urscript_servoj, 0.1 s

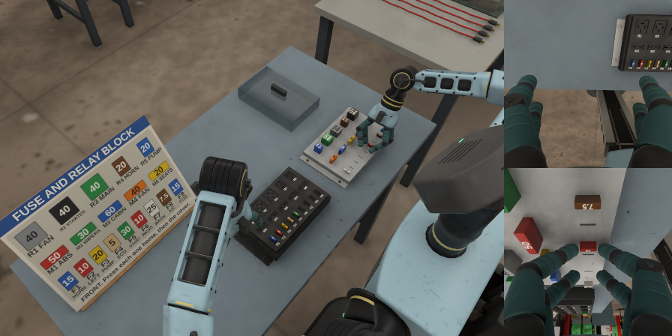R joints 55 101 -70 114 -62 69 6, 349 -366 46, 0 46 -89, -100 1 0, 21, tips 19 -18 131, 19 19 131, -19 18 131, -19 -18 131. L joints 121 57 -92 117 -64 103 -27, 379 201 254, 0 0 -100, 0 -100 0, 112, tips 19 66 131, 19 -66 131, -19 -66 131, -19 66 131. Torso joints 696. Base. Camera 96 441 1026, 39 -42 -82, -75 -66 -2
servoj([0.9645, 1.7555, -1.2284, 1.9822, -1.0812, 1.2082, 0.0975]) # right
rq_move(208) # right
set_thumb([0.019, -0.018, 0.131]) # right
set_index([0.019, 0.019, 0.131]) # right
set_middle([-0.019, 0.018, 0.131]) # right
set_ring([-0.019, -0.018, 0.131]) # right
servoj([2.1166, 0.9926, -1.6130, 2.0349, -1.1112, 1.8024, -0.4798]) # left
rq_move(0) # left
set_thumb([0.019, 0.066, 0.131]) # left
set_index([0.019, -0.066, 0.131]) # left
set_middle([-0.019, -0.066, 0.131]) # left
set_ring([-0.019, 0.066, 0.131]) # left
set_torso([0.696])
set_base([0.000, 0.000, 0.0000])

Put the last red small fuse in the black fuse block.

servoj([0.9646, 1.7552, -1.2305, 1.9787, -1.0747, 1.2078, 0.0912]) # right
rq_move(226) # right
set_thumb([0.019, -0.014, 0.131]) # right
set_index([0.019, 0.015, 0.131]) # right
set_middle([-0.019, 0.015, 0.131]) # right
set_ring([-0.019, -0.013, 0.131]) # right
set_base([0.000, 0.000, 0.0001])
